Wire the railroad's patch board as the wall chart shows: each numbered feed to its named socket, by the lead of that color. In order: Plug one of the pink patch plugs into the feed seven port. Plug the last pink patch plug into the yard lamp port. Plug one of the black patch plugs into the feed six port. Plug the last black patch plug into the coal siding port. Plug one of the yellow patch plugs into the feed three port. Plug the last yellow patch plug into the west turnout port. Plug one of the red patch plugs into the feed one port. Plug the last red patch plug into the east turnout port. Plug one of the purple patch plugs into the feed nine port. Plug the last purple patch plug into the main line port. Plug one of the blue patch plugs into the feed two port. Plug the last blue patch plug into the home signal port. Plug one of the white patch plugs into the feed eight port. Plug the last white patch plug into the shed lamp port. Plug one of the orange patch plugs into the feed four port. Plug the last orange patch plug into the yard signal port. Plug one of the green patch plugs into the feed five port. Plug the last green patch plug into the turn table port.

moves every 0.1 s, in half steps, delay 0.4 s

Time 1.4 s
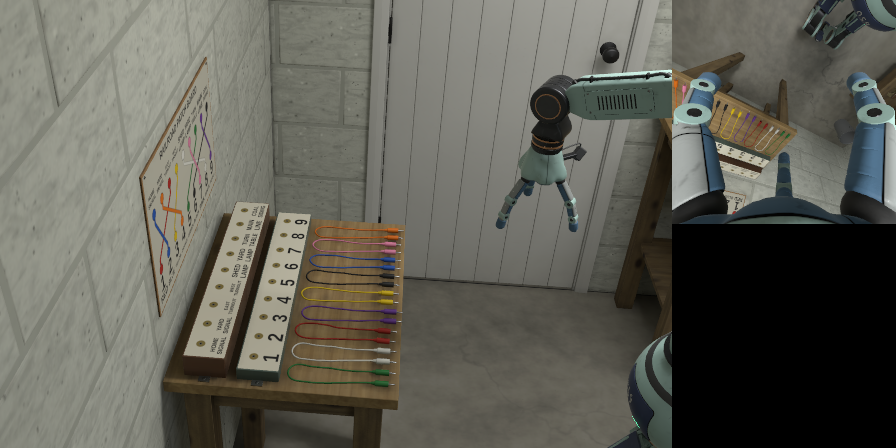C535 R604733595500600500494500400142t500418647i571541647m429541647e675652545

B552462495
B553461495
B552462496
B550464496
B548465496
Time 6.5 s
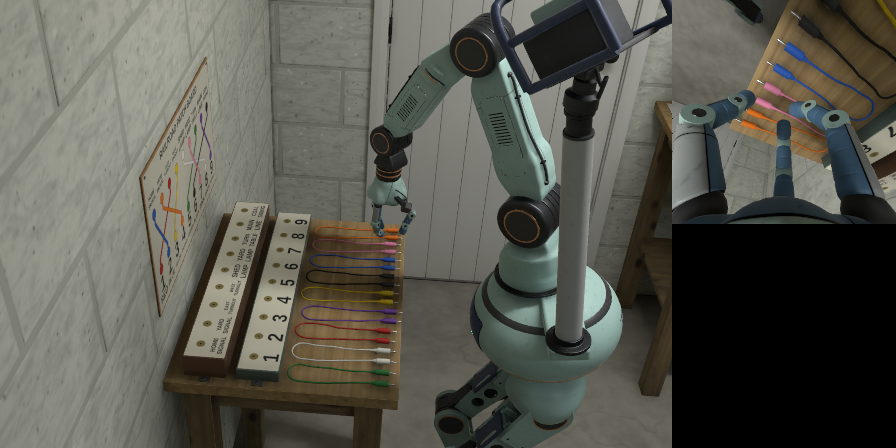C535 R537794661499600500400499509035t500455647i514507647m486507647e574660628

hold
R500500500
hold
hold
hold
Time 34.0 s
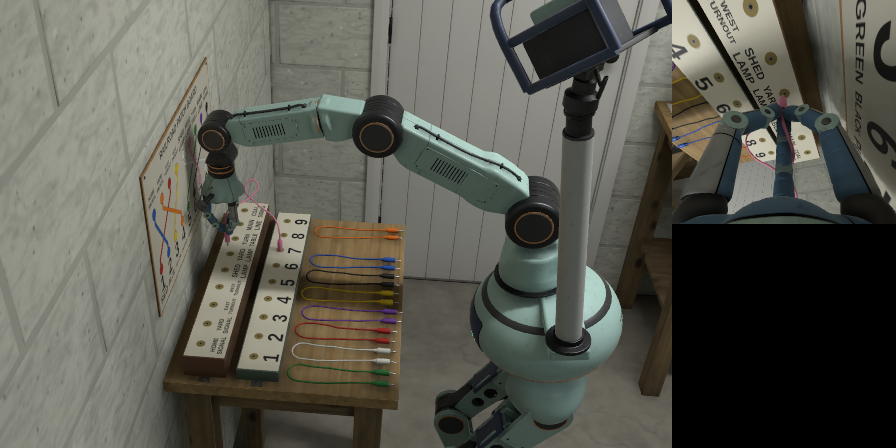C535 R443778641501600502444499583002t500489647i506505646m494503646e527703624

hold
R499504507503500497500
R497508511504500496500
R499510510
R501508504
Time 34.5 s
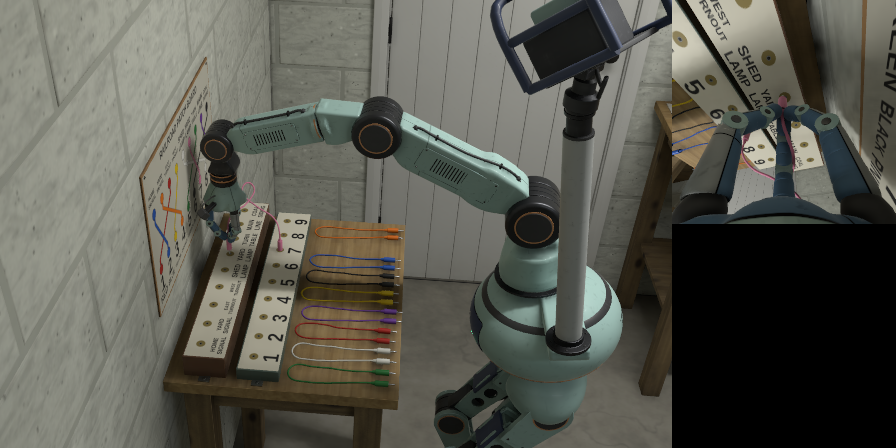C535 R444783642501600502445499583002t500489647i506505646m494503646e527704625

R501508504
R501508504
hold
hold
hold
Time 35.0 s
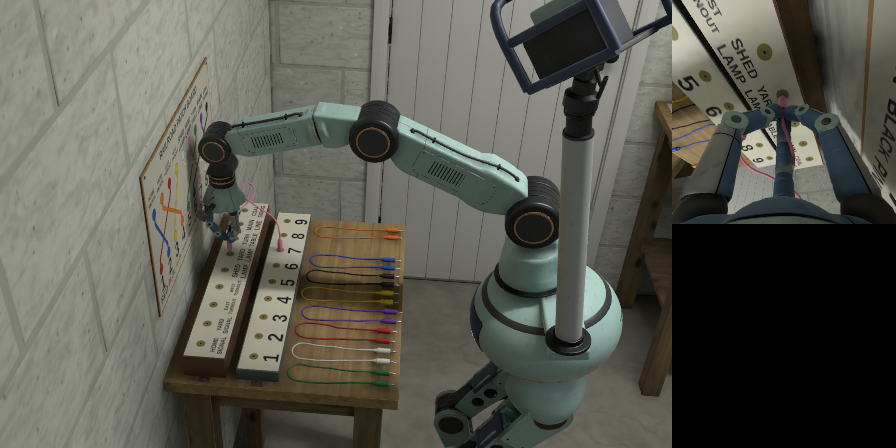C535 R444785644503600504444499583002t500489647i506505646m494503646e526706625

R500504500t500505498i495496497m505497497
R500510500t500510495i489493493m511494493
R499514499t500514492i484490489m516491489
R500514497
R499516499
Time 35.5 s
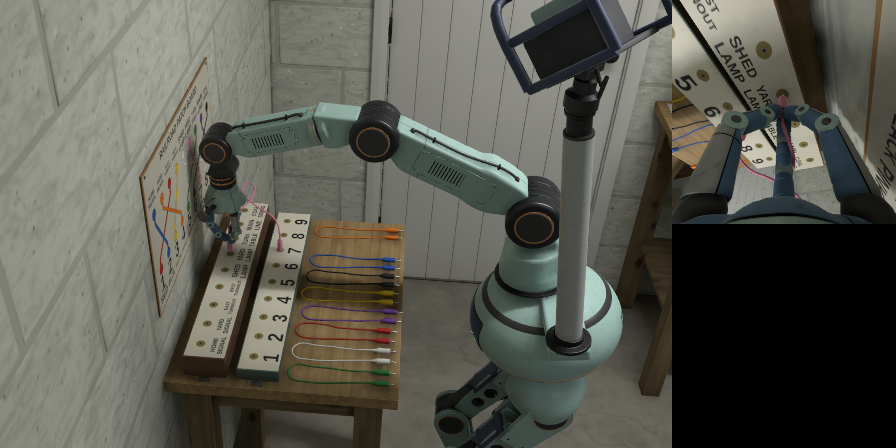C535 R444786645503600504445499583002t500489647i506505646m494503646e526706625

R500518500
R503520500
R503524500501500499500
R501526501
R500526500
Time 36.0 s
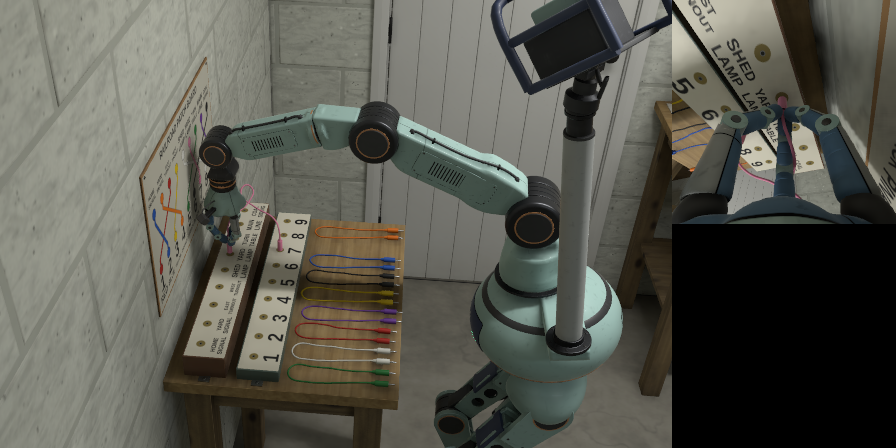C535 R444788645502600504445498583000t500489646i505506646m495504645e525707625

R501528501
R499502501500500500500
hold
hold
hold
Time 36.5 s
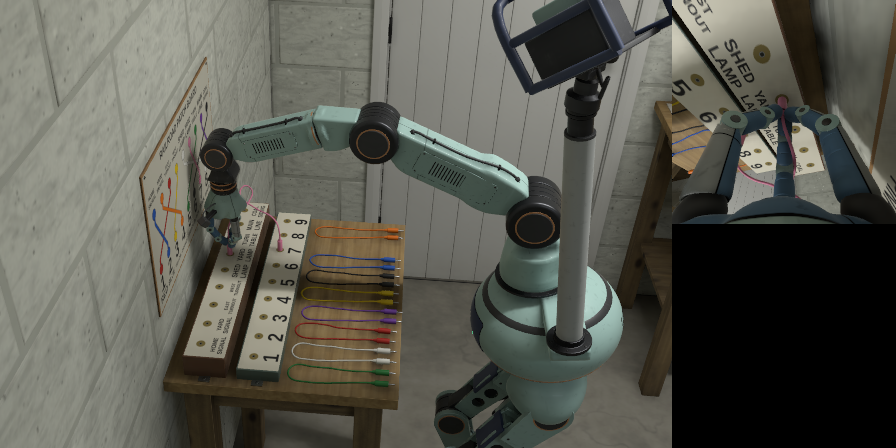C535 R444789644501600504445497583000t500489646i505506646m496504645e525707625

hold
hold
R501500501500500497500
R501498501
R501498501
hold
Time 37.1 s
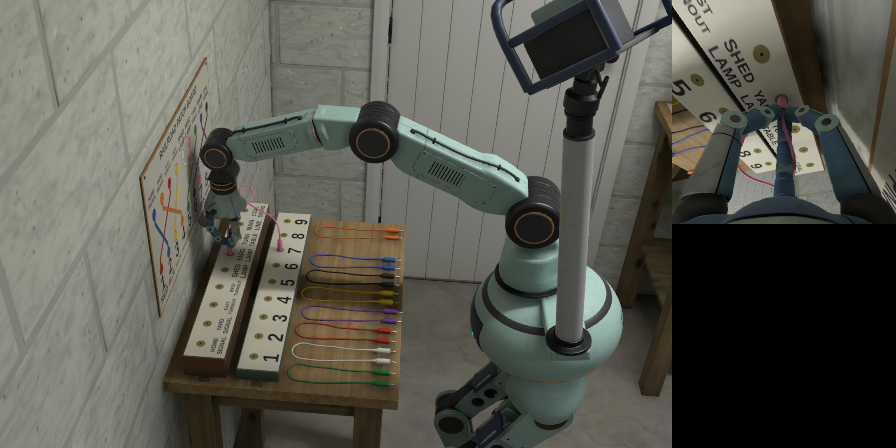C535 R444789644501600504445497583000t500489646i505506646m496504645e525706625

hold
Rt500495499i504502500m496502500
hold
Rt500495499
Rt500495499i503502500m496502500
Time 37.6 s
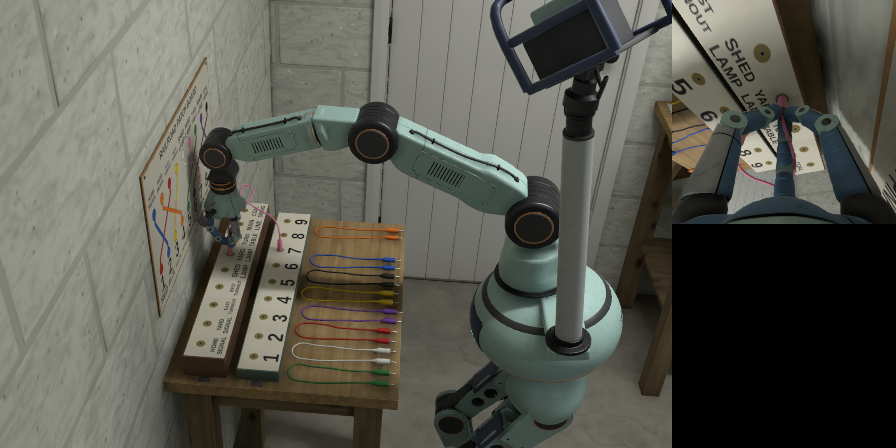C535 R444789645502600504445498583000t500489646i505506646m496504645e525707625

Rt500494499i504502500m495503501
Rt500492501i504501501m495502502
Rt500490502i503500501
Rt500490502
Rt500490501m499500500
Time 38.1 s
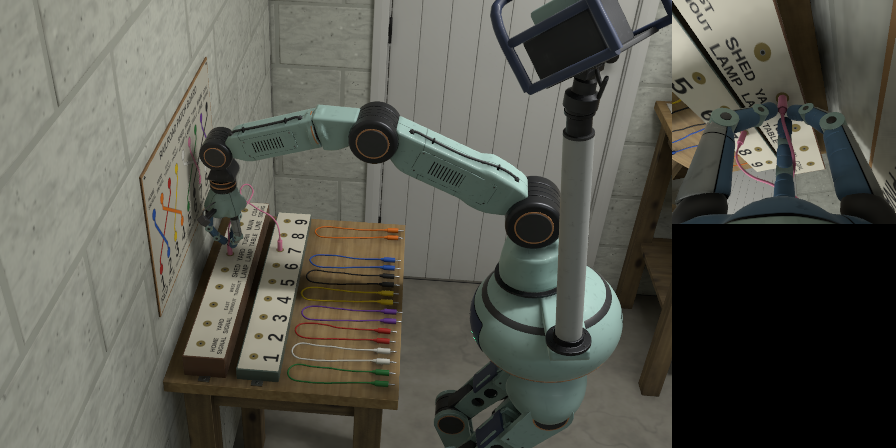C535 R444788645503600504445498583011t500482645i509508646m491506645e525707625

Rt500491501
Rt500491500
Rt500491500
R500498500t500491500
R501490499
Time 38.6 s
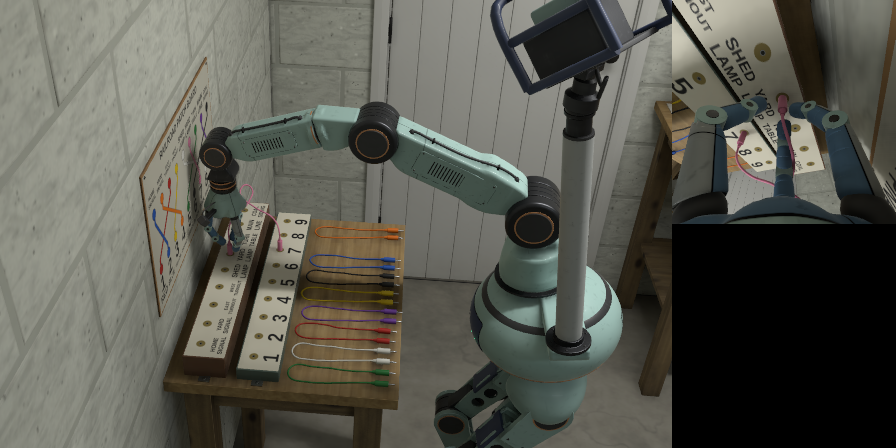C535 R444788645503600504445498583026t500468647i513508647m487508647e525707625

R504476499t500497500
R508454500
R511432500
R514414500
R518412498
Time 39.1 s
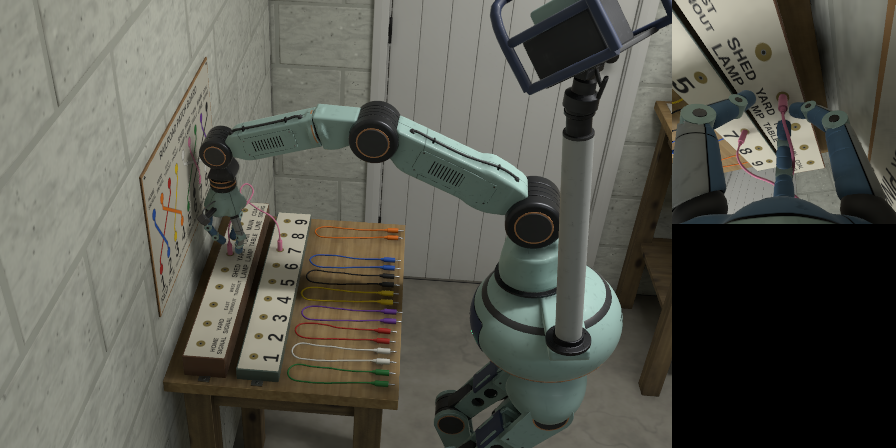C535 R444787644503600504445498583034t500455647i513508647m487508646e525706625

R531430497499494496500
R548458494497486494500
R573492487496478493500
R599516484496470493500
R614530483494466494500
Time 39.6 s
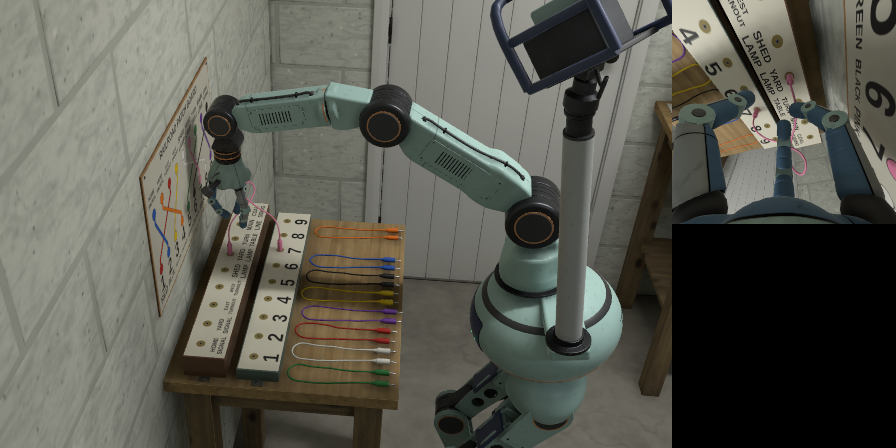C535 R448767644503600504444498583034t500455647i513508647m487508646e531697624

R621534481493466496500
R623536480494466497500
R623536480496466499500
R624538481494466500500
R624538481496466501500
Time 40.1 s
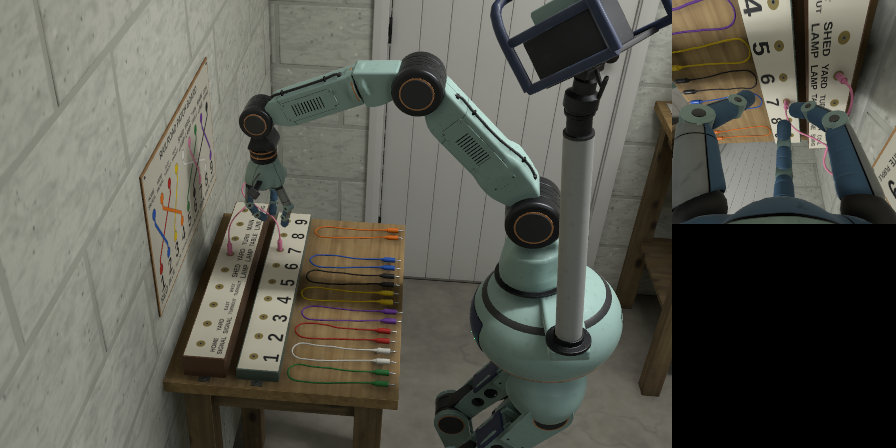C535 R473768640506600501425504566034t500455647i513508647m487508646e545678622

R624536481497466503500
R623536480499466504500
R616540481500466506500
R604546481500468506500
R578554486500476503500
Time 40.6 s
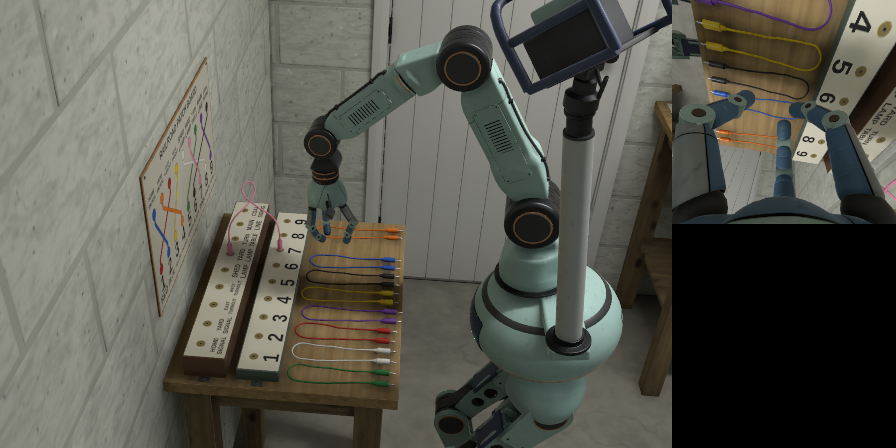C535 R506779634504600499408504539034t500455647i513508647m487508646e566663618

R549558492500486503500
R524560498
R507554501
R500540506501500499500
R499522507
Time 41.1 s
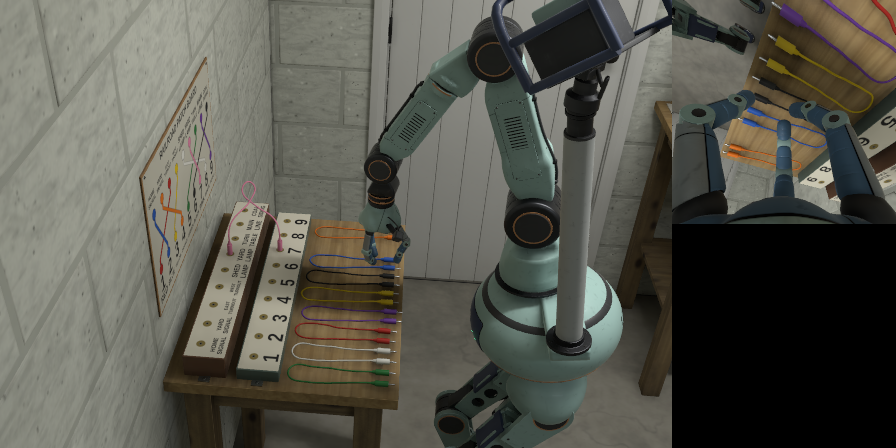C535 R532791630499600500401499512034t500455647i513508647m487508646e579656616

R500510503500502500500
hold
R500500500
hold
hold
